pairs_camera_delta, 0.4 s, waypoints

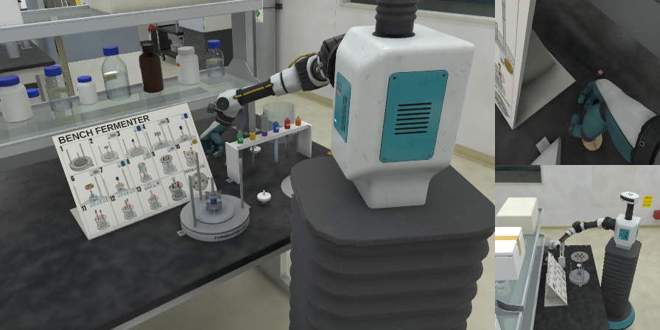R -124 -18 1478, 11 99 4, -83 7 55, 13, tips 17 27 106, 17 67 107, 7 43 74, -10 41 66, -21 39 59. Base. Camera 710, -4 -89 -46

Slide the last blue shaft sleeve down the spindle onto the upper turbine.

position x=+74 y=-56 z=+136 rotation rx=+20.0 ry=-7.4 rz=+8.5 grip=+1 thumb thumb_x=+0 thumb_y=+0 thumb_z=+0 index index_x=+0 index_y=+0 index_z=+0 middle middle_x=+0 middle_y=+0 middle_z=+0 ring ring_x=+0 ring_y=+1 ring_z=-1 little little_x=+0 little_y=+0 little_z=+0 | base forward=+0 left=+0 turn_left=+0.0
